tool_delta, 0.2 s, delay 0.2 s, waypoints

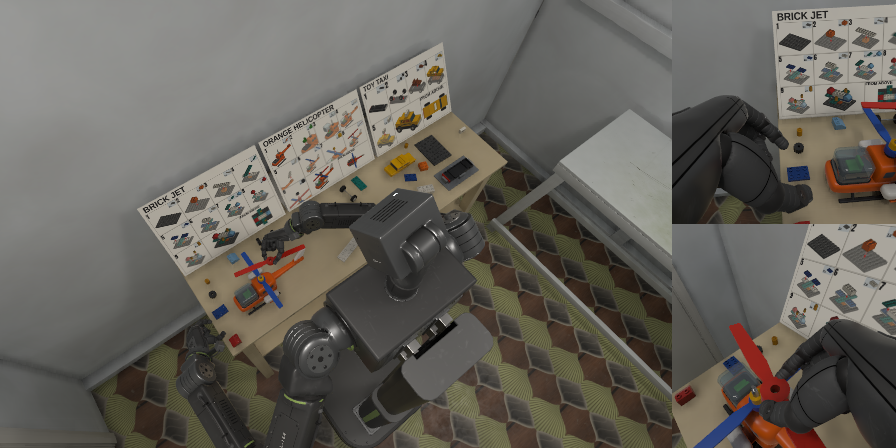R -175 1212 507, -21 73 -65, -90 11 42, 12, tips 13 21 104, 13 53 105, 6 38 53, -9 35 47, -18 35 43. L -306 1182 285, 37 79 48, 79 0 -61, 25, tips 13 -13 104, 13 -65 106, 5 -37 62, -8 -34 55, -18 -33 50. Base. Camera 1404, 2 89 46, 100 -2 0

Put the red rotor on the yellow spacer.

R517520543501494482488t501513497i502487496m500499500r500500500l501499501 L500500500500500500501i500500500m500500500r500501499l500500500 B500500500
